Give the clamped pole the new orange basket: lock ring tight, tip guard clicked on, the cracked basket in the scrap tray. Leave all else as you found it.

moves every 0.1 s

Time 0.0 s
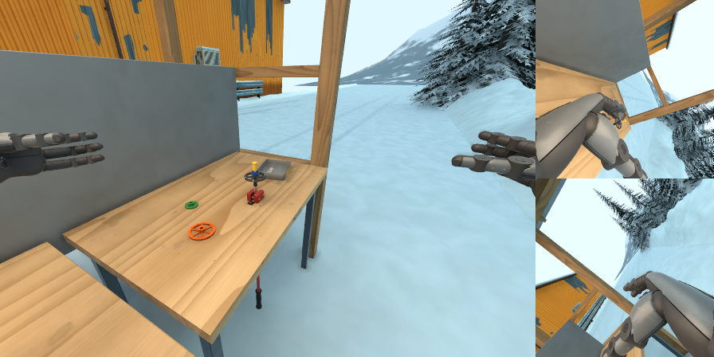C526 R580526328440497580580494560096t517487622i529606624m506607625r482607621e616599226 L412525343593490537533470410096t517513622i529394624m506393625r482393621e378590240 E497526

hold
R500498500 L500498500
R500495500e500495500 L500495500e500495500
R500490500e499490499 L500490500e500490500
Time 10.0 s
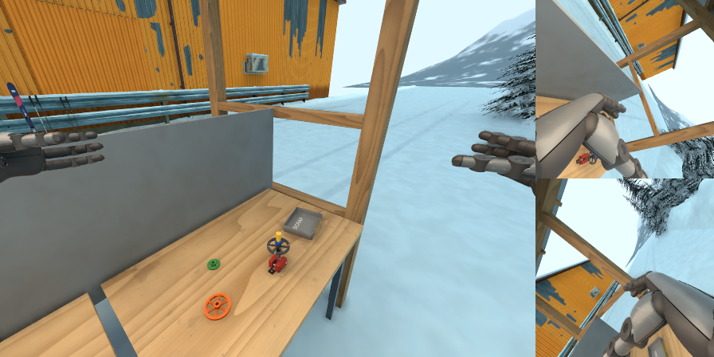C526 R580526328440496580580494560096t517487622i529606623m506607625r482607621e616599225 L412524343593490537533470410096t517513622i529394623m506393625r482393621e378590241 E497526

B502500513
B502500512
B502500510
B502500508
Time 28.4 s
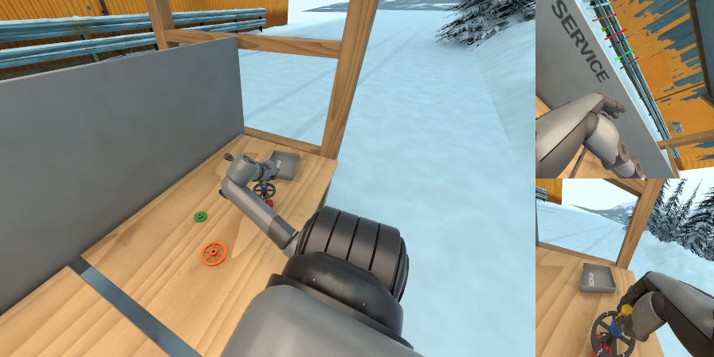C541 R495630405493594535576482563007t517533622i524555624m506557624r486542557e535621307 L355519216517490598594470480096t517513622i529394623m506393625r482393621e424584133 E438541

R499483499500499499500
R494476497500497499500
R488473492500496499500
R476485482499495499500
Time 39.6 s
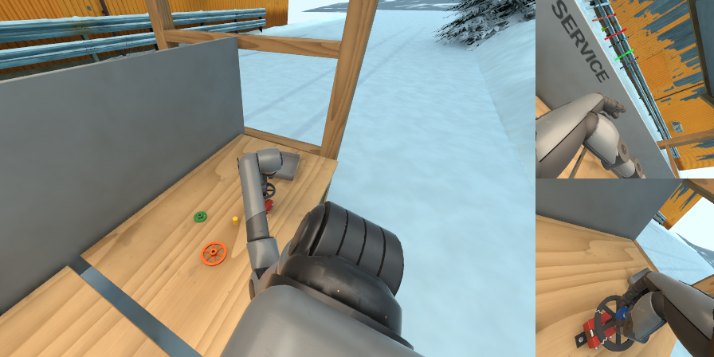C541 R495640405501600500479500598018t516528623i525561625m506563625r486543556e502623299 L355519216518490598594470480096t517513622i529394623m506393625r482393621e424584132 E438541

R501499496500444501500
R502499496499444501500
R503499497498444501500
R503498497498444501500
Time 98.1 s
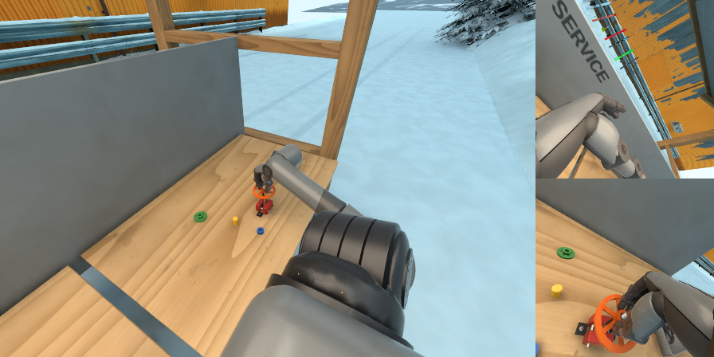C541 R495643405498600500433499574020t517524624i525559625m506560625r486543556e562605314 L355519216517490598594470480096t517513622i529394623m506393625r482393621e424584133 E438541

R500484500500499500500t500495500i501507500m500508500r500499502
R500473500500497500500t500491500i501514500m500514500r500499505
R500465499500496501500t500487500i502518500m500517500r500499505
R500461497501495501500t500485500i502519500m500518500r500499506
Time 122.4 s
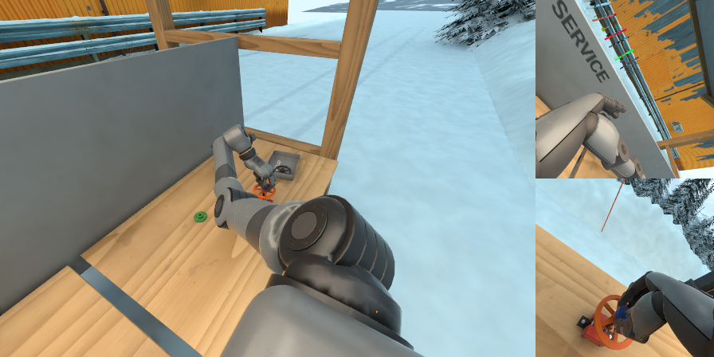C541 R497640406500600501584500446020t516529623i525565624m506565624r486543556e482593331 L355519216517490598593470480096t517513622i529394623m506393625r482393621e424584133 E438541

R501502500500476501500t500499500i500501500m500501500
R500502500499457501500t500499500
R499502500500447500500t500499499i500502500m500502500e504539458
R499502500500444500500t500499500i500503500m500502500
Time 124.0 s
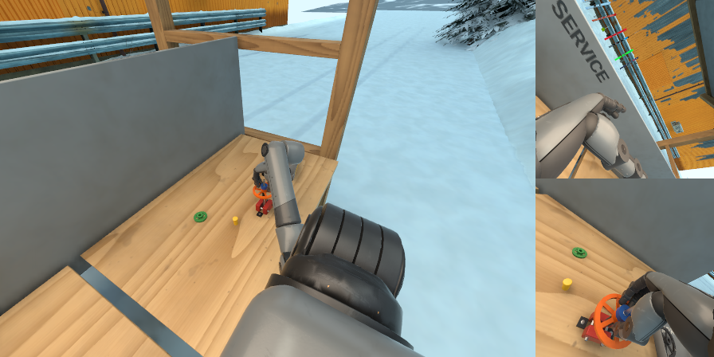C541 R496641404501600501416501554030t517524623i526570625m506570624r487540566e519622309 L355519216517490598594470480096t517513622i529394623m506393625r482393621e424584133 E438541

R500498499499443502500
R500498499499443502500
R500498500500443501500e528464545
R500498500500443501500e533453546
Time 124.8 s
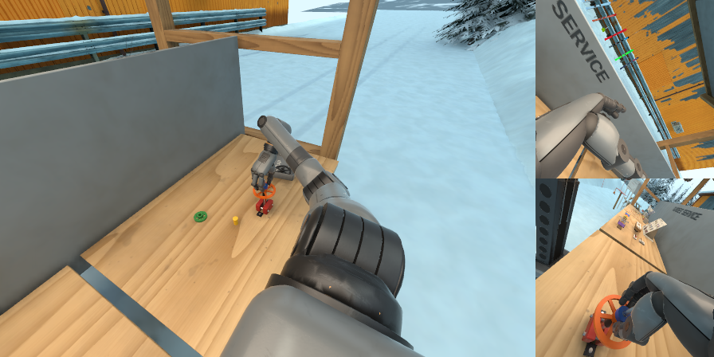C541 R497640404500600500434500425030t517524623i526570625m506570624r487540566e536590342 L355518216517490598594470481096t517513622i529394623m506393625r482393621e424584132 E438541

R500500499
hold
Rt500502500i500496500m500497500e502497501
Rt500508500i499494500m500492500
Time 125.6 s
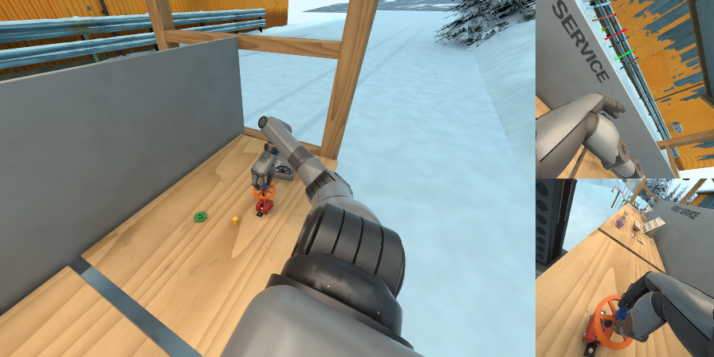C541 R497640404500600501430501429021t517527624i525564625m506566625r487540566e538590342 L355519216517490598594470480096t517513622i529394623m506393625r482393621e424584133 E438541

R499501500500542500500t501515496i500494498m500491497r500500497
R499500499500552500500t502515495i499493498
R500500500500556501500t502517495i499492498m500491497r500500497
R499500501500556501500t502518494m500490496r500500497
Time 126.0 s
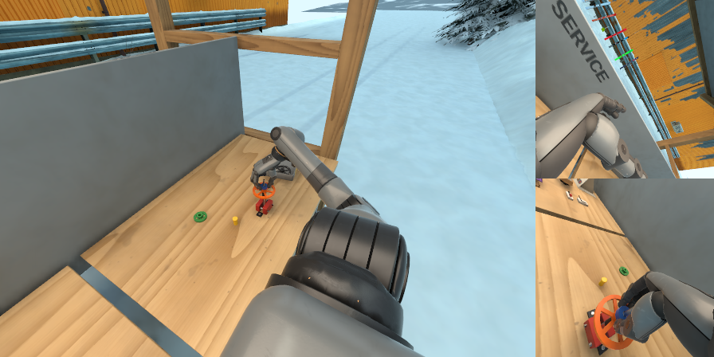C541 R496641404500600500400500498019t516529623i525564625m506565625r487540563e552599329 L355519216518490598594471480096t517513622i529394623m506393625r482393621e423584133 E438541

R499500501500556500500t502519494i499491497r500500497
R499501501500556500500r500500497e508526462
R499501502501556500500
R500501502501556500500t503519494r500501497e483527472
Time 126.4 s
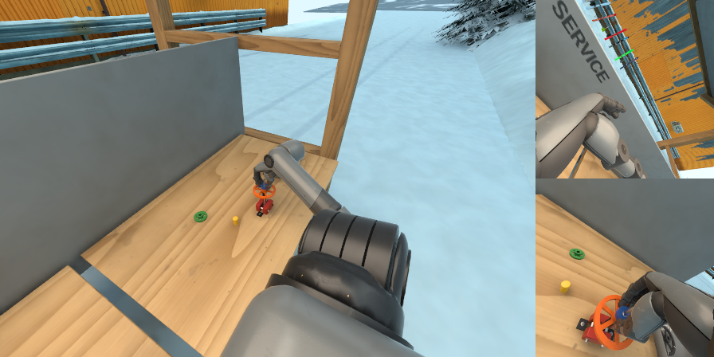C541 R495640404500600500431500572019t516529623i525563624m506565625r487540559e556609314 L355519216517490598594470480096t517513622i529394623m506393625r482393621e424584133 E438541

R500501503500556500500
R500501503500556500500e457525485
R500501503500556499500r500501499
R501501503500556499500
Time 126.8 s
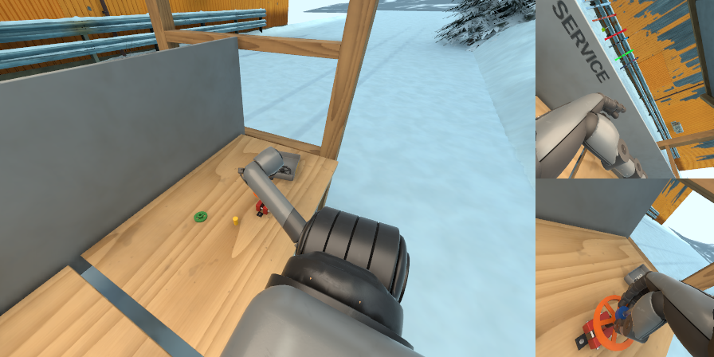C541 R495641405499600500507500600019t517528623i525563624m506564624r487542557e540620307 L355519216517490598594470480096t517513622i529394623m506393625r482393621e424584133 E438541

R501501503500556499500
R501501502499556499500
R502501502499556499500
R502501502499556499500
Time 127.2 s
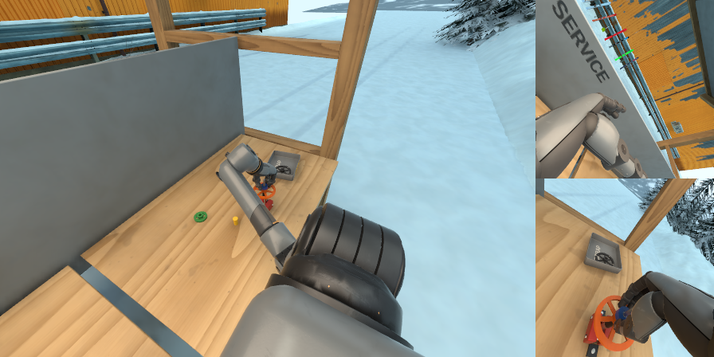C541 R495640406498600501579501562019t517528623i525562624m506564624r487542557e518621312 L355519216517490598594470481096t517513622i529394623m506393625r482393621e424584133 E438541

R503501502499556499500
R503501501499556499500e439471525
R503501501499556499500e436461525
R502501500499556499500t503521494i500494499r500501499e444449530
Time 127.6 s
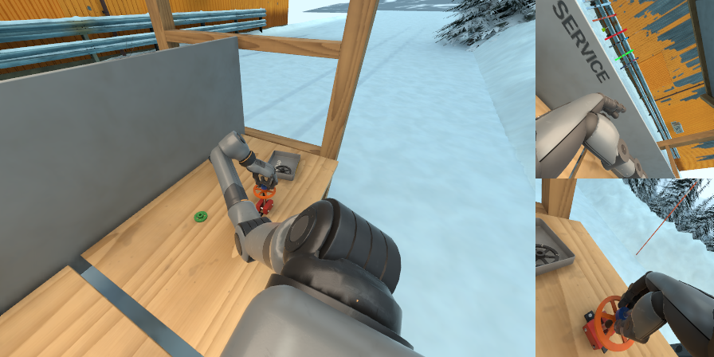C541 R497640406499600502600501493019t516527623i525562624m506564624r487542557e493609322 L355519216517490598594470481096t517513622i529394623m506393625r482393621e424584133 E438541

R501501499498551499500e460444532
R499502498498531500500
hold
R500501499
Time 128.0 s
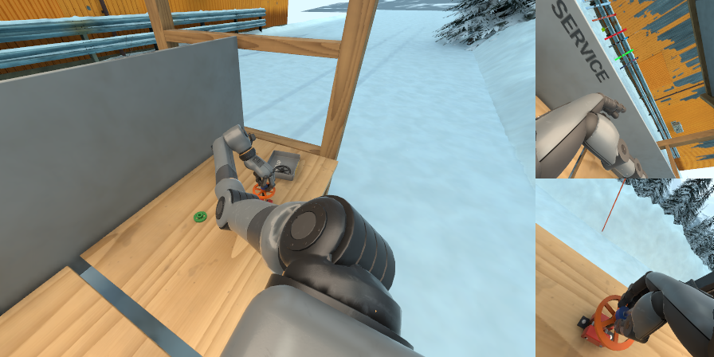C541 R496640406500600501585500447019t516528623i525562625m506565625r486543556e482594330 L355519216517490598594470480096t517513622i529394623m506393625r482393621e424584132 E438541

hold
Rt503515496i500494498m500493497
Rt501505499i500498499m500497499e497498499
R500502499499495501500t500499500i500501500m500501500
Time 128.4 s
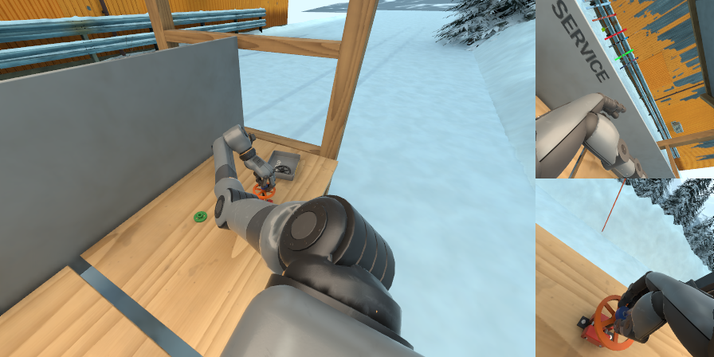C541 R497640406500600501585500448020t516527624i525563625m506565625r486543556e482593331 L355519216517490598594470480096t517513622i529394623m506393625r482393621e424584133 E438541

R500502500500477501500t500499500
R499502500500458500500t500498500i500502500m500502500
R499501500500447500500t499498500i500502500m500503500e504539457
R498500499500444500500t499497500i501506500m500505500r500499502
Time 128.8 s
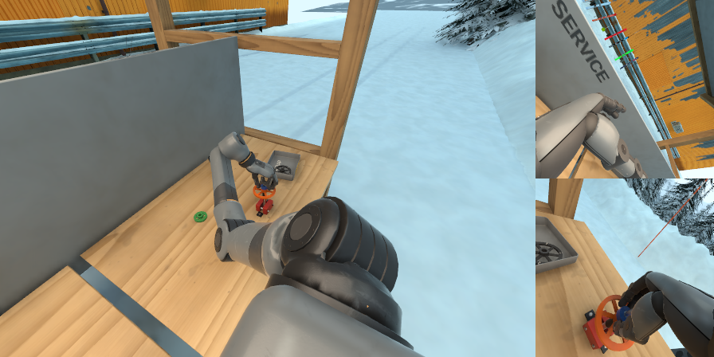C541 R496641406499600500600501507026t516525624i525566625m506568625r486543556e482605318 L355519216517490598593470480096t517513622i529394623m506393625r482393621e424584133 E438541

R499500499500444500500r500499505
R499501499500444500500t500499500m500501500r500499505
R499500499500444500500r500499505
R499500499500444500500r500499505
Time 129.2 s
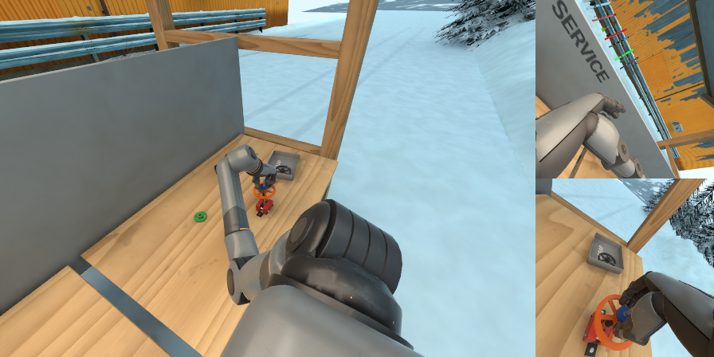C541 R495641406500600500561500579031t516523624i526571625m506570625r487541562e490617302 L355519216518490598593470480096t517513622i529394623m506393625r482393621e424584133 E438541

R500500499500444501500t501500500r500499505
R500500499500445501500
R500500499500445501500e538511502
R500500499500444501500
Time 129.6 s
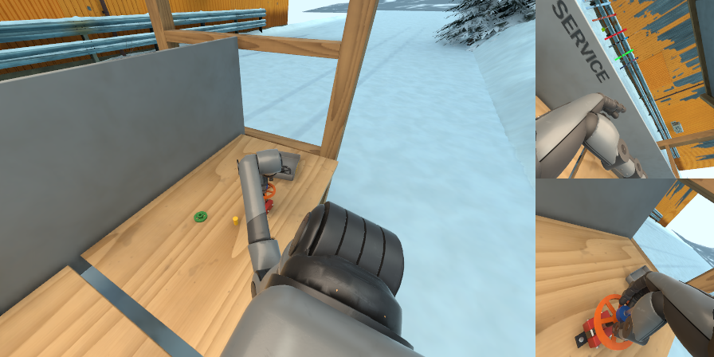C541 R495641405501600500483500599031t517523624i526571625m506570625r487540566e503623298 L355519216518490598593470480096t517513622i529394623m506393625r482393621e424584133 E438541

R501500499500444501500
R501499499500444501500
R501499499499444501500e535489534
R501499499499444501500
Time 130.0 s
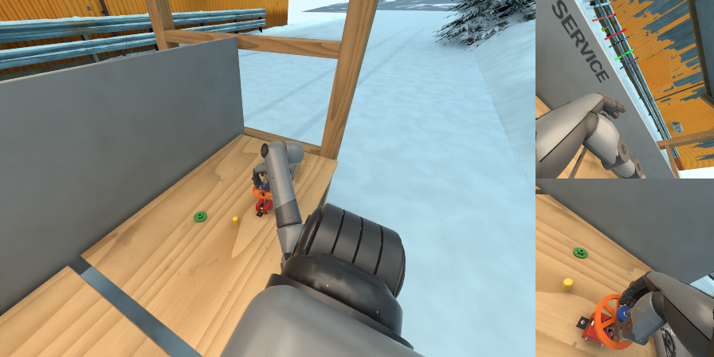C541 R495641404501600501415500553031t517523624i526571625m506570625r487540566e520622309 L355519216517490598594470480096t517513622i529394623m506393625r482393621e424584133 E438541

R502499500499444501500
R502499500499444501500
R502498501499444501500e526463546
R501498501499444501500e531452548
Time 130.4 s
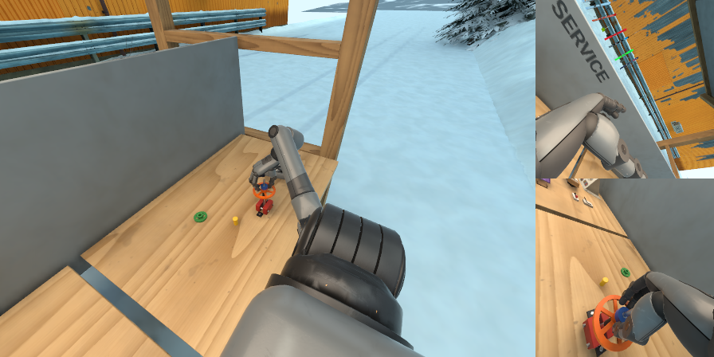C541 R495641404500600502404501472031t517523624i526571625m506570625r487540566e531610326 L355519216517490598594470480096t517513622i529394623m506393625r482393621e424584133 E438541

R502498500499445500500e523445547
R504498500499449500500e507445542
R504498501499469500500t499501500e498465525
R503498501499490500500
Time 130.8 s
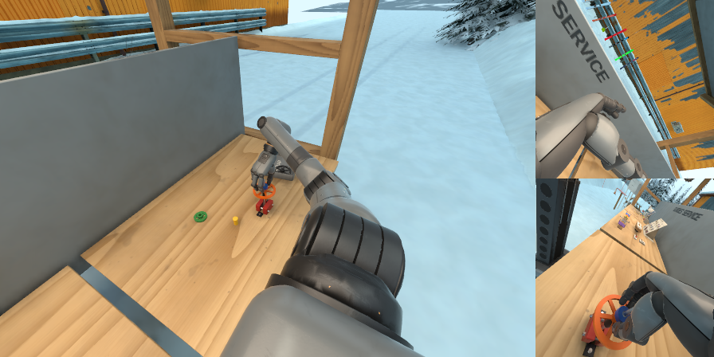C541 R497641404500600500436500424031t517523624i526571625m506570625r487540566e537590342 L355519216517490598594470481096t517513622i529394623m506393625r482393621e424584132 E438541

hold
hold
hold
hold
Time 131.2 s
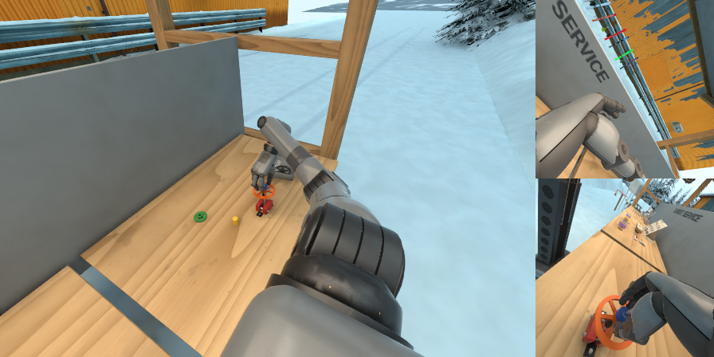C541 R497641404500600500435500424030t516523624i526571625m506570625r487540566e536590343 L355519216517490598594471480096t517513622i529394623m506393625r482393621e424584133 E438541

hold
R499501500
hold
hold
hold
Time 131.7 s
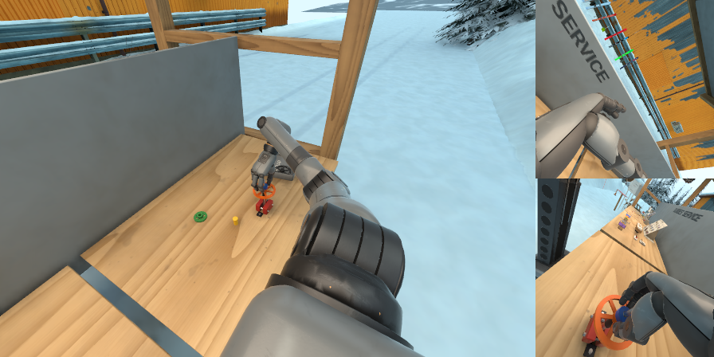C541 R497641404500600500435500424030t516523624i526571625m506570625r487540566e536590343 L355519216517490598594470480096t517513622i529394623m506393625r482393621e424584133 E438541

Rt500506500i499493500m500494500
R500500500500501500500t500511500i499489500m500489500e504497500
Rt501506499i500496499m500497499
R500500500500504500500t501511497i500496498m500496498r500500498
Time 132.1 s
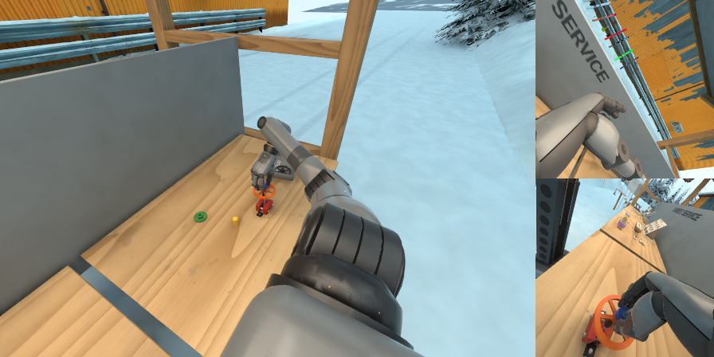C541 R496641404500600500434500425022t516527624i525564625m506566625r487540566e537589343 L355519216517490598594470480096t517513622i529394623m506393625r482393621e424584133 E438541

R500500500500522500500t502518494i500494497m500493496r500500497e522507489
R499500500500542500500t502519494m500491496
R499500499501552500500t502519494i499492498m500490496r500500497
R499499499501555500500r500500497
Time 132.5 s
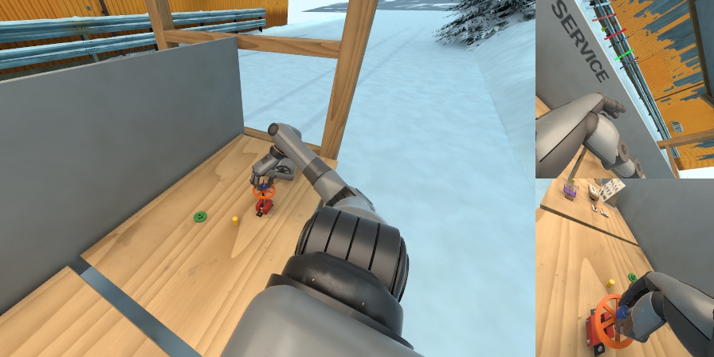C541 R496641404501600501403501477019t516529623i525564624m506566624r487541562e549595334 L355519216518490598594471480096t517513622i529394623m506393625r482393621e423584133 E438541

R499500500500556501500
R499500501500556501500r500500497
R499500501500556500500e508525463
R499500502500556500500
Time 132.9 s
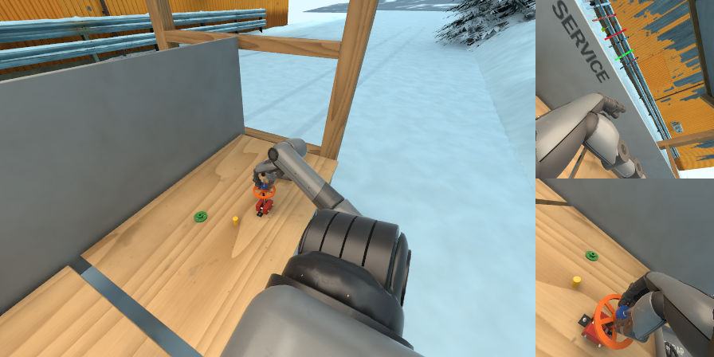C541 R496641404500600500418500557019t516529623i525564624m506566624r487541559e558606317 L355519216517490598594470480096t517513622i529394623m506393625r482393621e424584133 E438541

R499500502500556500500r500501498e483527473
R499500503501556500500
R499501503501556499500e456527485
R500501503500556499500r500501499
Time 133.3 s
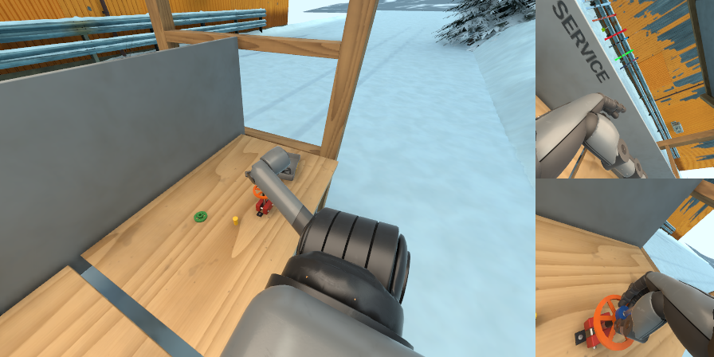C541 R495641405499600500487500599019t517528623i525563624m506565624r487542558e546618307 L355519216517490598594470480096t517513622i529394623m506393625r482393621e424584133 E438541

R500501503500556499500
R500501503500556499500
R501501503499556499500
R501501502499556499500
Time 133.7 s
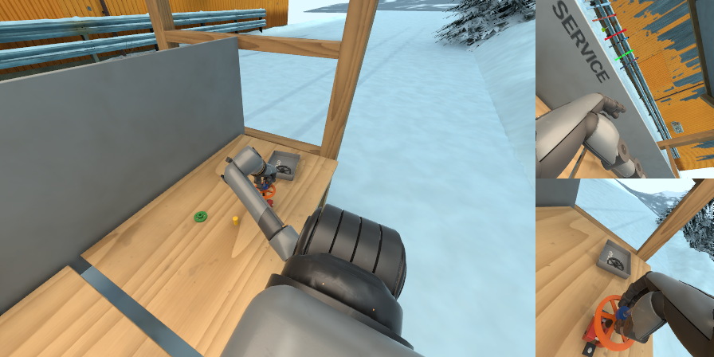C541 R495641406499600501564500577019t516528623i525563624m506565624r486542557e524621310 L355519216517490598594470481096t517513622i529394623m506393625r482393621e424584133 E438541

R501501502499556499500
R502501502499556499500
R503500502499556499500e444471526
R503500501499556499500e439461526
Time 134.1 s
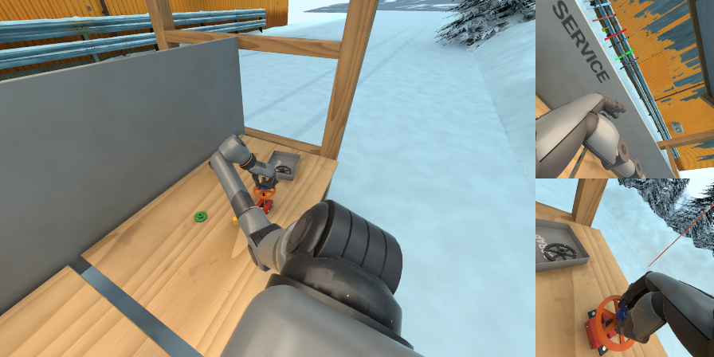C541 R496641406499600502600501503019t515528623i525562624m506565624r486542557e501613320 L355519216517490598594470481096t517513622i529394623m506393625r482393621e424584133 E438541

R503501500499556499500t504521494i500495499e442449529
R501501499498551500500e456444532
R499501499498531500500
R499501499
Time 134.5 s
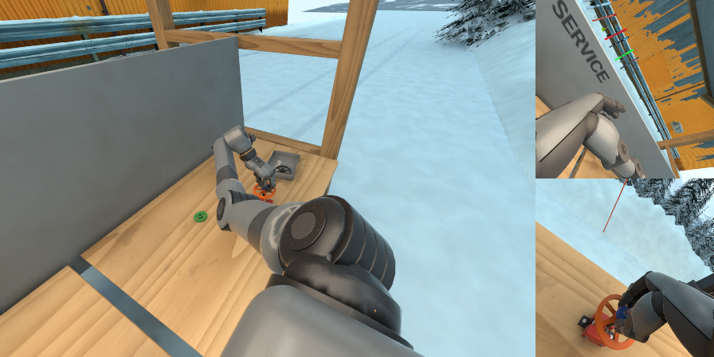C541 R497641406500600501585501448019t516529623i525563625m506566624r486542557e483594330 L355519216517490598593470480096t517513622i529394623m506393625r482393621e424584133 E438541

R500501499
hold
Rt502515496i500495498m500492497
Rt500505499i500498499m500497499e497497499
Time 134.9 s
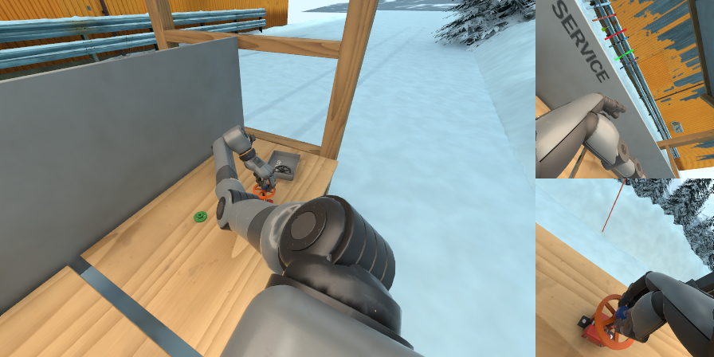C541 R497641406500600501585500447019t516529623i525563624m506566624r486542557e483594331 L355519216517490598593470480096t517513622i529394623m506393625r482393621e424584133 E438541

R500501499499495501500t500499500i500501500m500501500
R500501500499477501500t500499500
R499502500500458500500t500498500i500502500m500502500
R498501499500447500500t500498500i500503500m500503500
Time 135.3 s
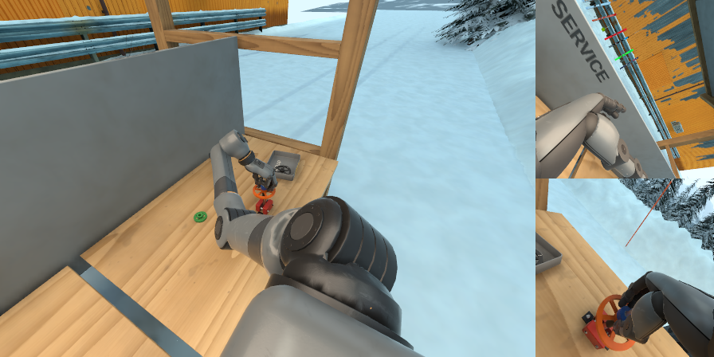C541 R496641406500600500599500486024t517526624i525565624m506568624r486542557e482601323 L355519216517490598594470480096t517513622i529394623m506393625r482393621e424584132 E438541

R498500499500444500500t499497500i500504500m500504500
R499499499500444500500m500501500e514533458
R499500499500444500500t500498500i500503500r500499503
R499500499500444500500m500499500r500498506
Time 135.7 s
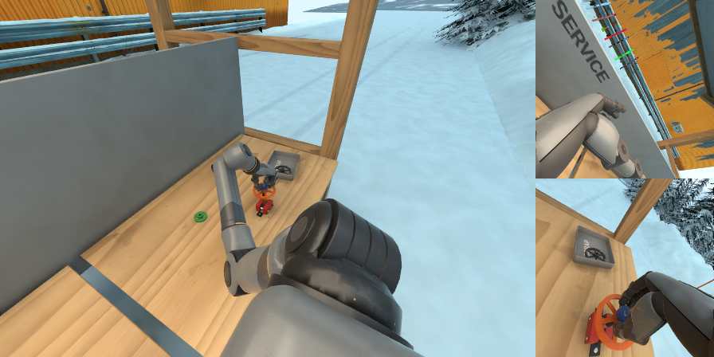C541 R495641406500600500576500565030t516523624i526569624m506569624r487542558e488615306 L355519216518490598593470480096t517513622i529394623m506393625r482393621e424584133 E438541

R500500499500445501500t501500500m500501500r500498506
R500500499500445501500m500501500r500499506
R500500499501444501500r500500504e534513492
R500500499500444501500r500500503
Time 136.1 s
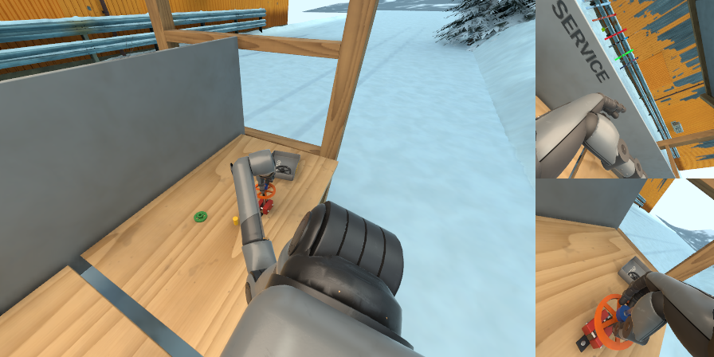C541 R495641405500600500503500600030t517523624i526570624m506570624r487540566e500623298 L355519216518490598593470480096t517513622i529394623m506393625r482393621e424584133 E438541

R500500499500444501500
R500500499500444501500
R501500499500444501500
R501499500499444501500
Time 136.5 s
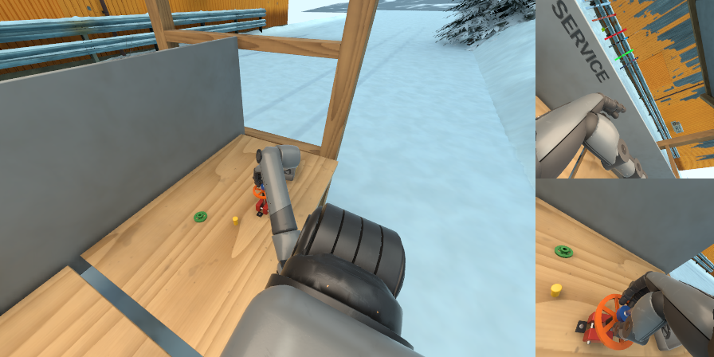C541 R495641404501600501428500569030t517523624i526570624m506570624r487540566e517623305 L355519216518490598594470480096t517513622i529394623m506393625r482393621e424584133 E438541

R502499500499444501500e530483539
R502499500499444501500
R501499500499444501500
R501498500499444501500e521464546
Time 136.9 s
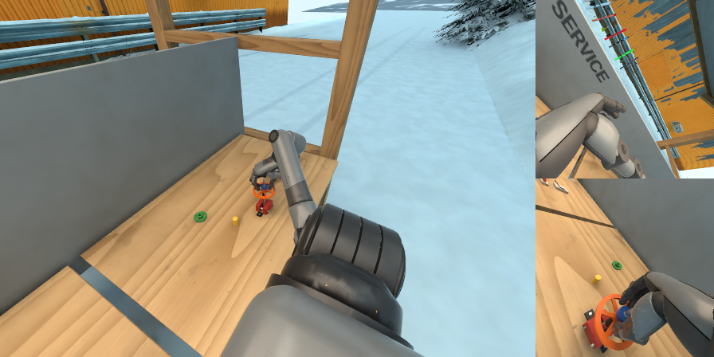C541 R495642404500600502400501493030t517523624i526570624m506570624r487540566e529614322 L355519216517490598594470480096t517513622i529394623m506393625r482393621e424584133 E438541

R501497501499444501500e526454547
R502498501499445500500e521445547
R503498501499450500500e507445541
R504498501499469500500
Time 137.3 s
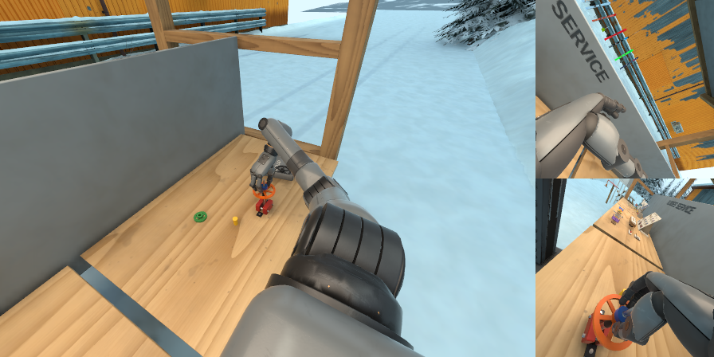C541 R496641404500600501433501426031t517523624i526570624m506570624r487540566e536593340 L355519216517490598594471480096t517513622i529394623m506393625r482393621e423584132 E438541

hold
hold
hold
R501499500
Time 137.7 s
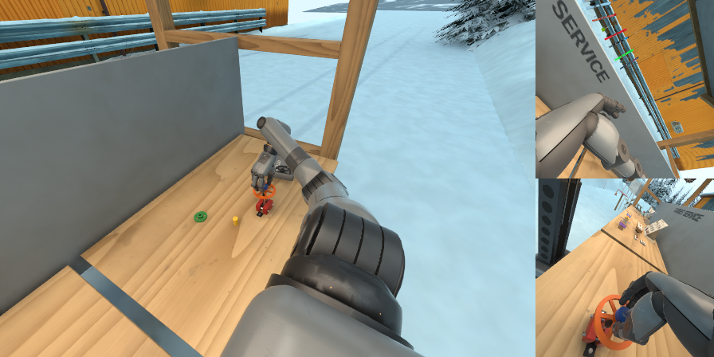C541 R497641404500600500436500423031t517523624i526570624m506570624r487540566e535591342 L355519216517490598593470480096t517513622i529394623m506393625r482393621e424584133 E438541

hold
Rt500506500i500495500m500495500e503497501
R499500500500501500500t500511500i499490500m500489500
Rt500505499i500498500m500498500
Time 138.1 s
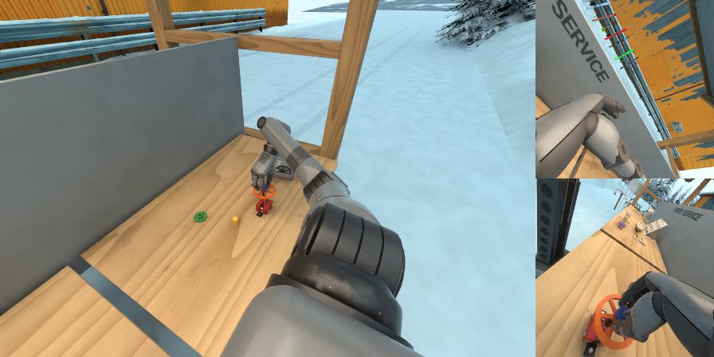C541 R497641404500600500435500424022t517527624i525565625m506566625r487540566e536590342 L355519216517490598594470480096t517513622i529394623m506393625r482393621e424584133 E438541

Rt501515495i500495498m500494497r500500498
R500501500500510500500t503528489i499490496m500490494r500500497e513500496
R499500500500527500500t504533486i499486495m500486493
R499499499500541500500t504534485i499485495m500485493r500500497
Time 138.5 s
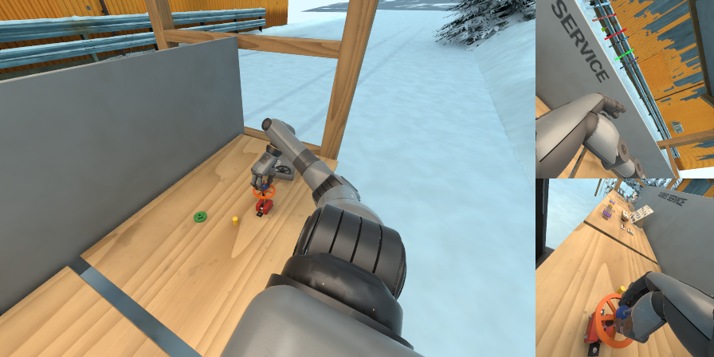C541 R496641404501600500417501444019t517530623i525565624m506566624r487540564e541591340 L355519216517490598594470480096t517513622i529394623m506393625r482393621e424584132 E438541

R499499499500550501500r500500497
R499500499500555500500m500484493
R498500500500556500500t505533485r500500497
R498500501501556500500
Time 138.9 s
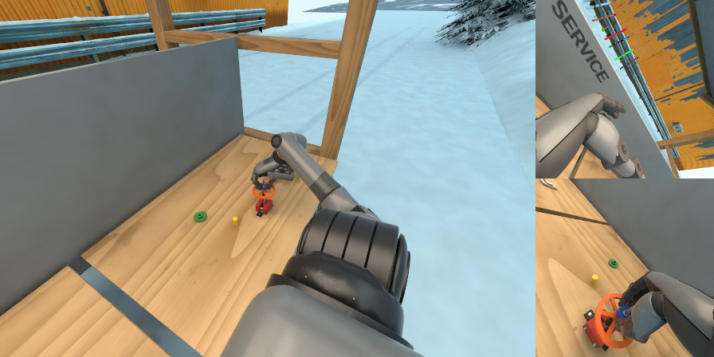C541 R496642404501600500402501522018t517530623i525565624m506566624r487540560e555602324 L355519216517490598594470480096t517513622i529394623m506393625r482393621e424584133 E438541

R498500501501556500500
R498500502500555500500i499484494r500501498e493526468
R498500503500555501500
R498500503500556500500
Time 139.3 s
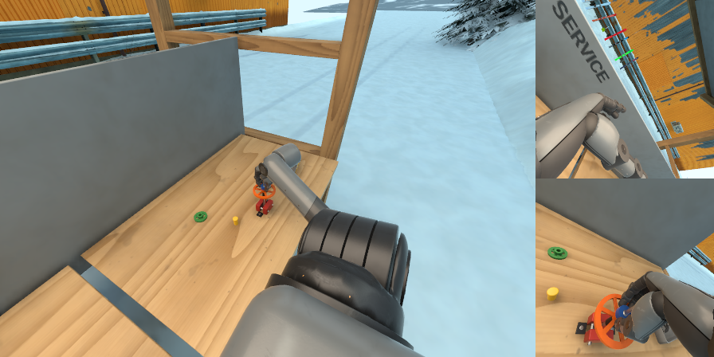C541 R495641404499600500450500586018t517530623i525565624m506565624r487541558e553613310 L355519216517490598594470480096t517513622i529394623m506393625r482393621e424584133 E438541

R499500504500556499500r500501499e455525486
R499501504500556499500e446521493
R499501504500556499500e447512502
R500501504500554499500e451504510
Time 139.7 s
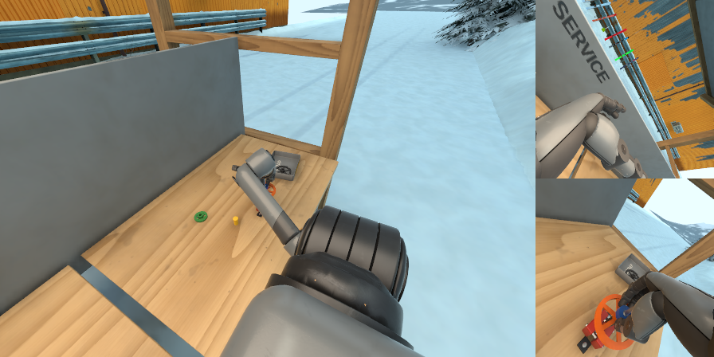C541 R495641405499600500530500595018t516530623i525564623m506565623r487542557e533622307 L355519216517490598594470480096t517513622i529394623m506393625r482393621e424584133 E438541

R501501503500549499500e455499515
R501500503499543499500
R501501503499537499500
R501501502499534499500
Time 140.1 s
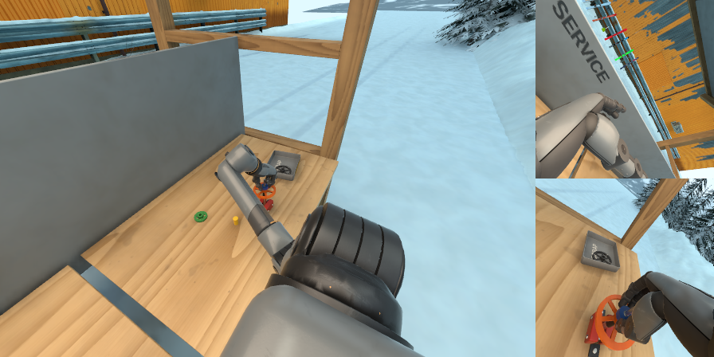C541 R495641406499600501579500561018t514529623i525563623m506565624r487542557e516620312 L355519216517490598593470480096t517513622i529394623m506393625r482393621e424584133 E438541

R502500501499533499500t508534485i499487496r500501499
R503500501499533499500
R503500501499533499500e465482515
R503500500499534500500t511534485i499487495e459478514
